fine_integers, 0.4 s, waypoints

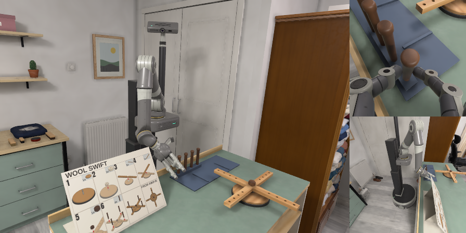R 410 -104 84, 43 60 -68, 81 -58 0, 19, tips 0 -23 176, 30 125 157, 0 20 178, -30 125 157. Base. Camera 1265 -997 710, -69 68 -25, 70 72 4
40954,-10412,8426,-22998,-11871,-10021,1906,0,-2279,17551,3034,12504,15665,0,1957,17792,-3034,12460,15695,0,0,0

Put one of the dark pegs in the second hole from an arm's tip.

40931,-10437,8421,-22998,-11873,-10019,0,0,-1167,17191,3034,11900,16169,0,247,17151,-3034,11804,16251,-4,0,1
